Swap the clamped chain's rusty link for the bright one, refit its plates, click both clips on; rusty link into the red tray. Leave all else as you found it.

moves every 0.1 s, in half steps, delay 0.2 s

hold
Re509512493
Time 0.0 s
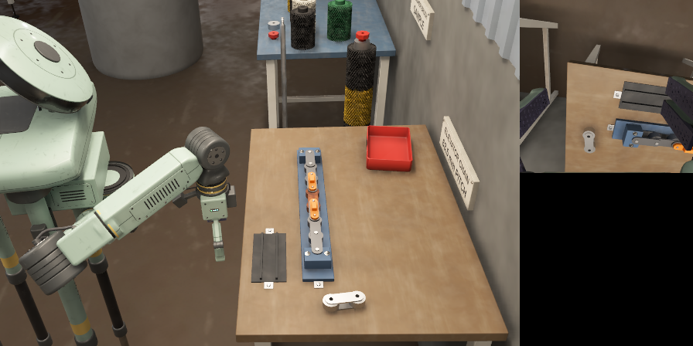C536 R459712482500600500490500600120e385683440

Re525532486
Re535544482
Re529534486
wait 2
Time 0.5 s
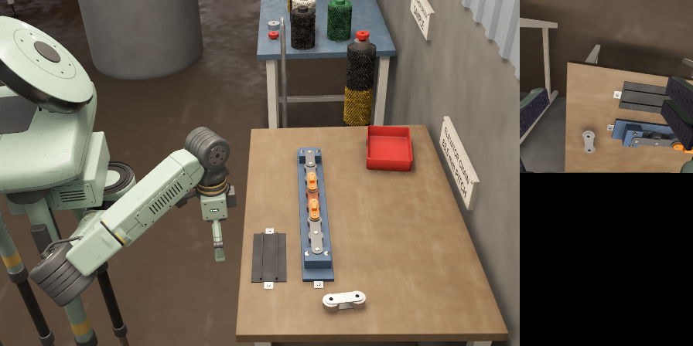C536 R459712482500600500490500600120e391690437

hold
B501501500
B503504500
B508510500
B514518500
B520525500
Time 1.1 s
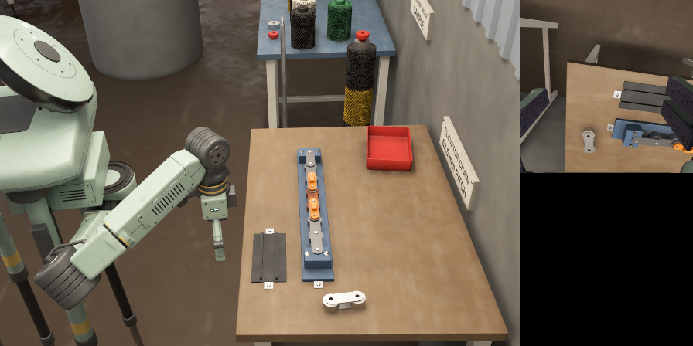C536 R459712483500600500490500600120e392691439

B524530500
B528535500
B531538500
B533541500
B533541500
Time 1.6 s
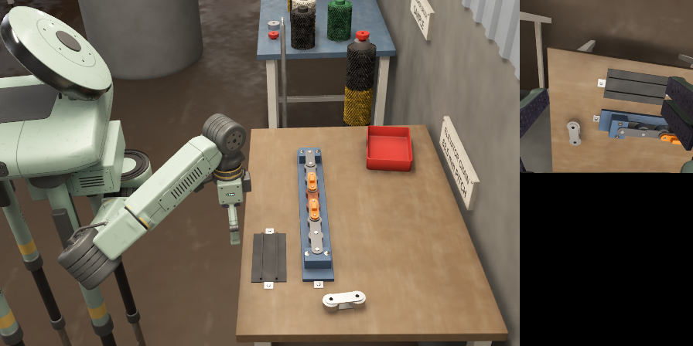C536 R470712499500600500490500600120e404691456

B534542499
B534542499
B532540500
B529536500
B524531500
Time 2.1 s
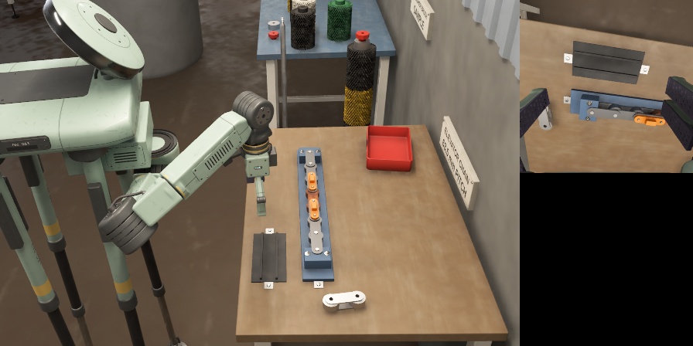C536 R485712522500600500490500600120e419691480

B521526500
B516520500
B511513500
B505507500
hold
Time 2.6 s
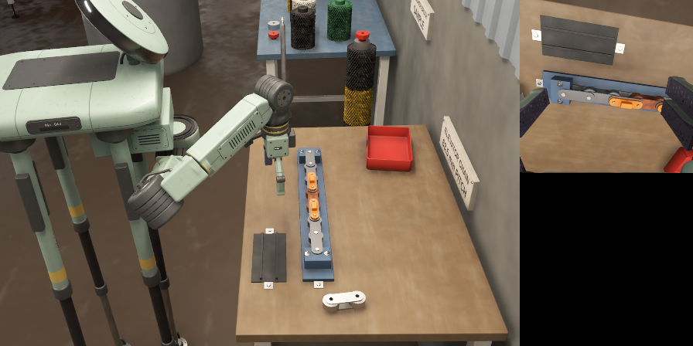C536 R495712538500600500490500600120e427690493

hold
hold
hold
R506500511500514500460e490472511
R513500522500532500460e491454519
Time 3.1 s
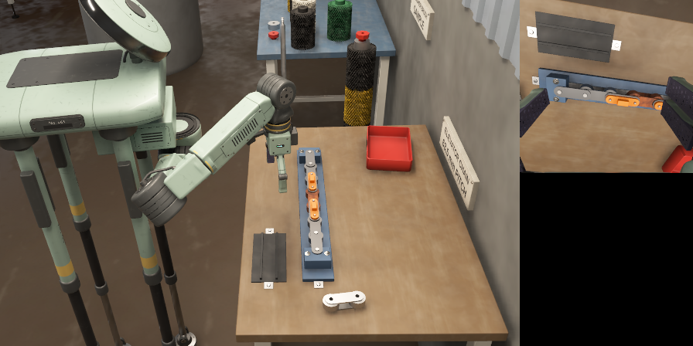C536 R495712538500600500490500600120e428691494

R524500540500548500460e517458517
R535500556500560500460e557482509
R545500572500564500460e592496509
R550500581500566500460e605502513
R551504585500566498460e600494522
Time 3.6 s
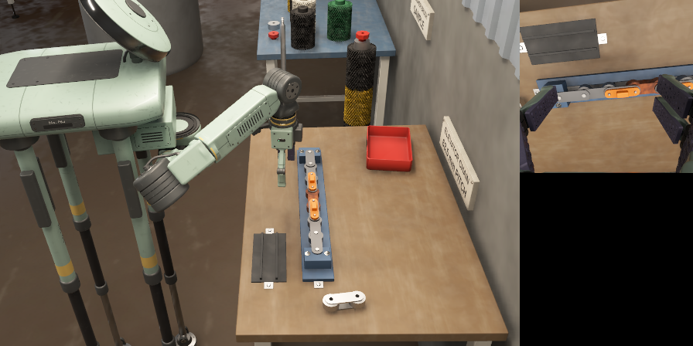C536 R501712548500600500527500596097e437683497

R549508583500566498460e591490529
R549514583500566498460e582486534
R549524583500566498465e569474540
R545540574502566498500e561486536
R537552561502566498500e557506525
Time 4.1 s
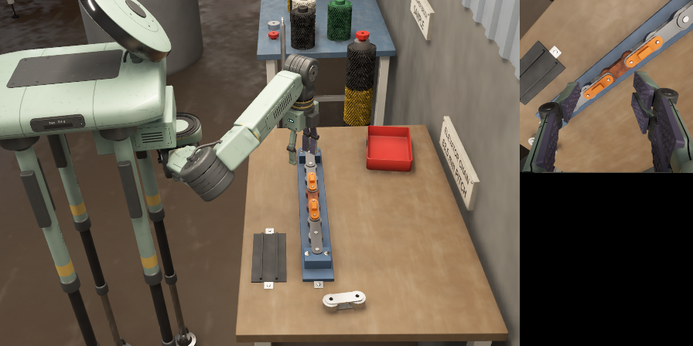C536 R514714570500600499576501565051e460679506

R525556543502566498500e551530512
R514552525500564498500e528522505
R507540509500554498500e506508499
R502526502500540500500e503508496
R500514500502522500500e503512494
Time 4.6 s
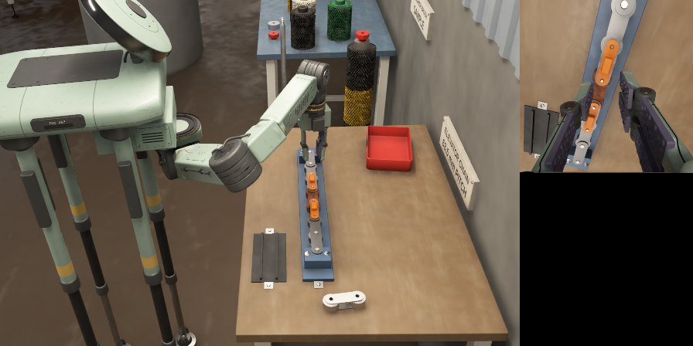C536 R521727582500600499599500512030e470682510

hold
hold
hold
hold
R498516502500502500500
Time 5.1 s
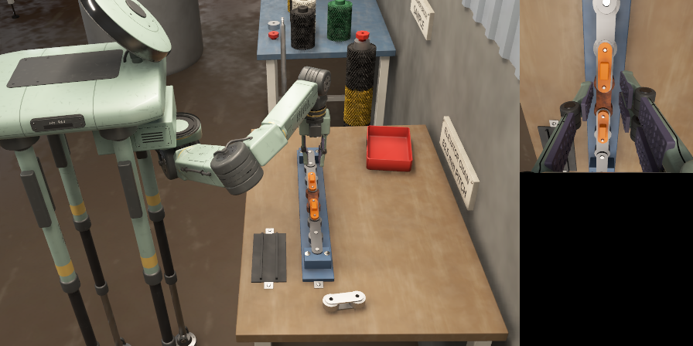C536 R522730582500600500600500498030e471683509

R495536505500504500500
R497558506500504500500
R497570504500504500500
R500564500
R500542500
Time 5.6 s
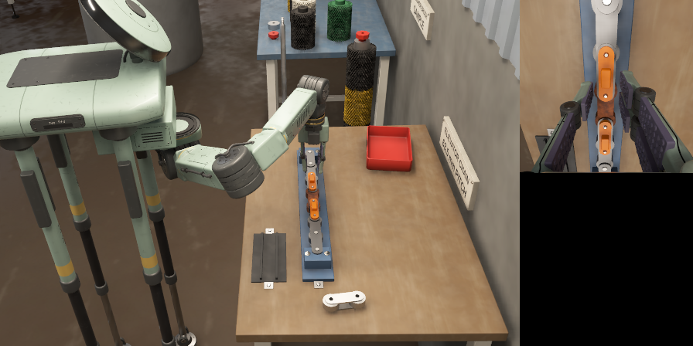C536 R521741583500600500600500495030e472687508

R500520500
R500506500
hold
hold
R500500500500500500470
hold
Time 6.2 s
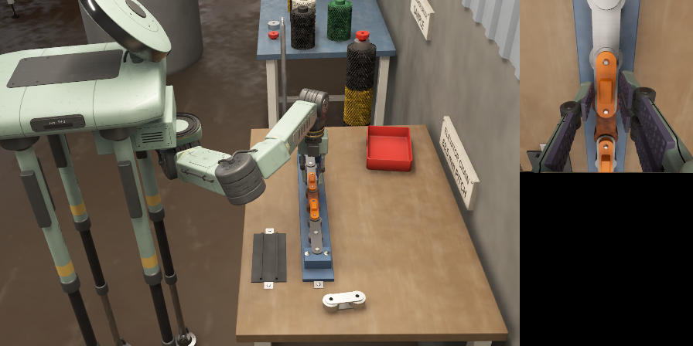C536 R521746583500600500600500495030e472689507

hold
hold
hold
hold
hold
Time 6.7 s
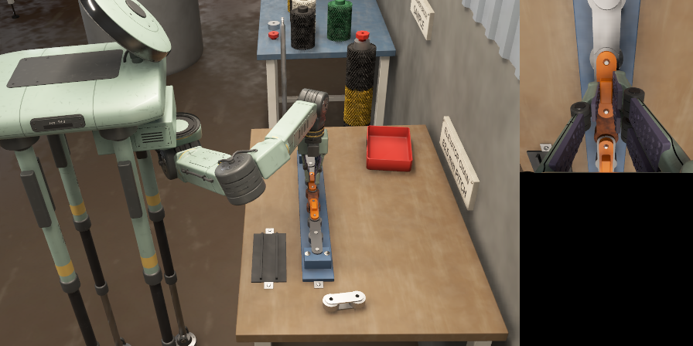C536 R521746583500600500600500495013e472689507

hold
R500498500
R500490500
R500480500
R500462500
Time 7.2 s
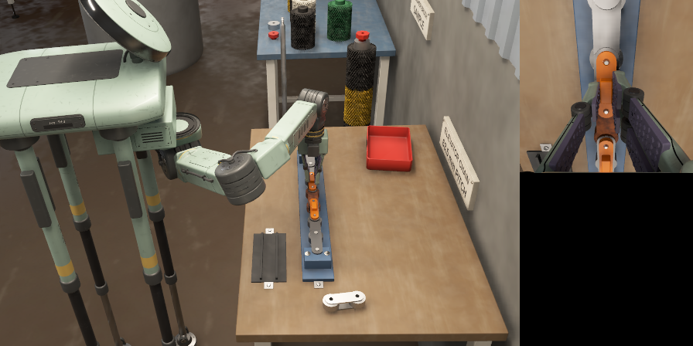C536 R521746583500600500600500495013e472689507

R504456501
R527468498
R555482497
R580504497
R590528496
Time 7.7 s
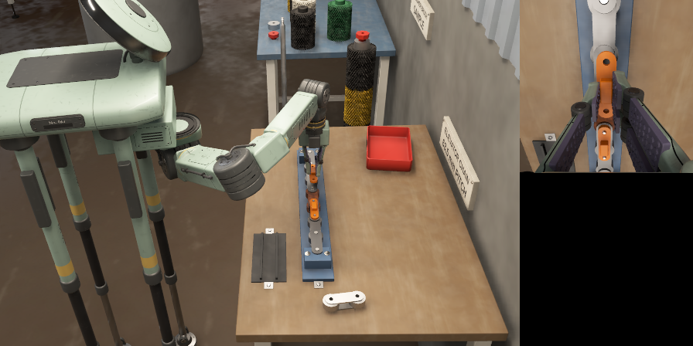C536 R525738583500600500600500495013e474686509

R580556497
R559576498
R533574497
R514562500
R502544500
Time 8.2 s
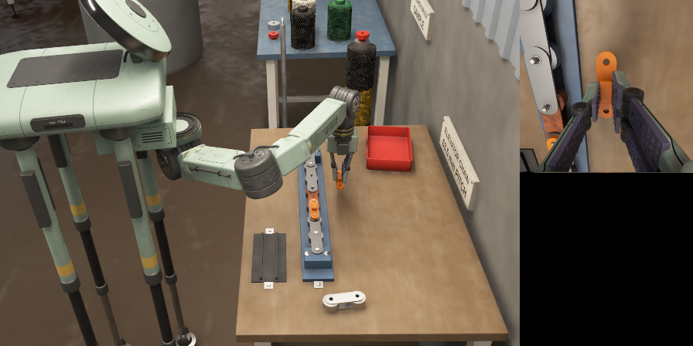C536 R543750582499600500600501495013e485694514

R498528500
R498514500
hold
hold
R500500500
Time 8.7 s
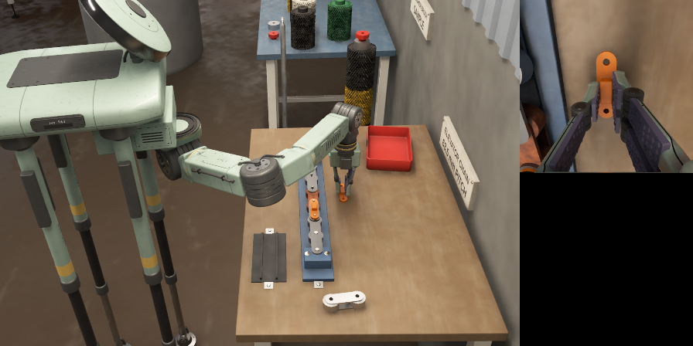C536 R544758582500600500600500495013e485697513

R500500500500500500511
hold
hold
hold
R500498500
R500486500
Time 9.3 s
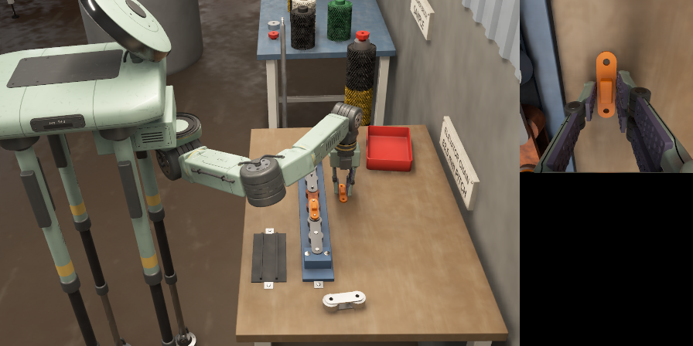C536 R544758582500600500600500495024e485697513

R500470498
R493448491
R483434479
R466434458
R450446437
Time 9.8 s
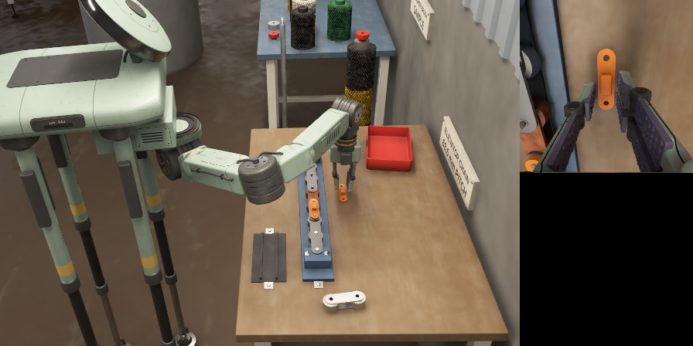C536 R543750581500600500600500495024e482693512

R438466421
R433482416
R431494416
R436502421
R451514439
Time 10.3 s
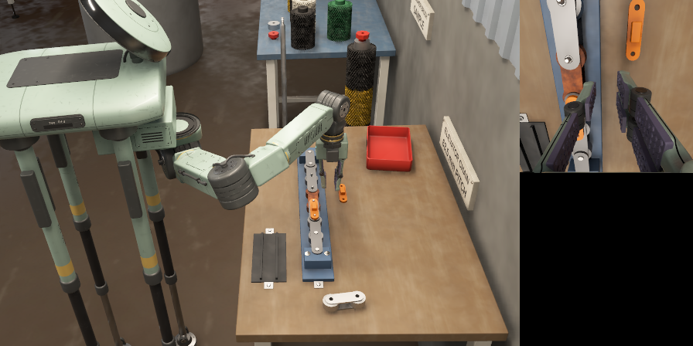C536 R529740563500600500600500495024e461691500

R468524460
R483530479
R493528493
R500516500
hold
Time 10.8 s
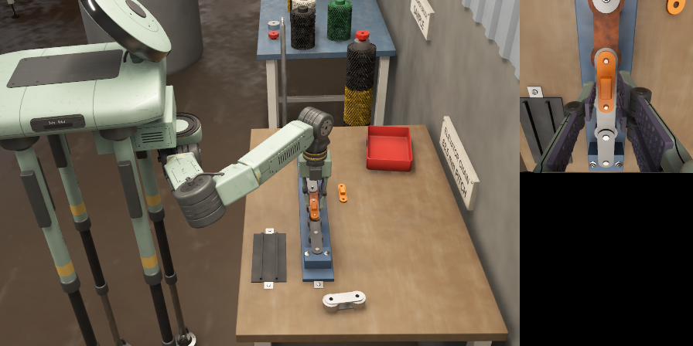C536 R519745551500600500600500495024e449696495

hold
hold
R500500500500500500476
hold
hold
hold
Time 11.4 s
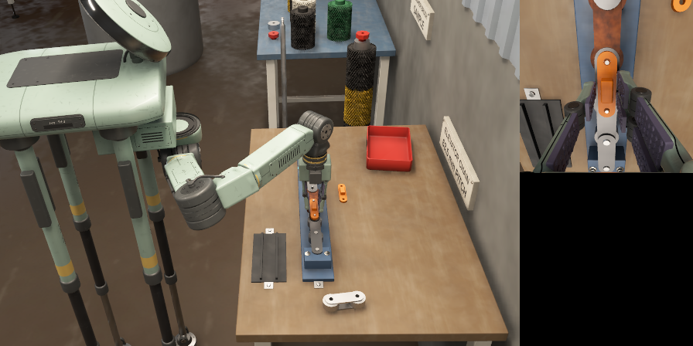C536 R519746551500600500600500495020e450696495

hold
hold
hold
hold
R500496500
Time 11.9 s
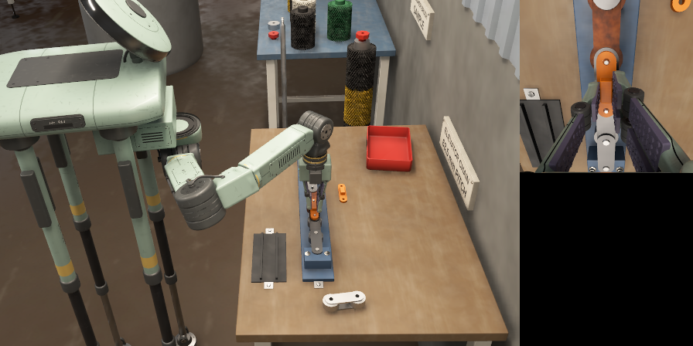C536 R519746551500600500600500495013e450696495

R500488500
R500474500
R498456500
R514460500
R541470499
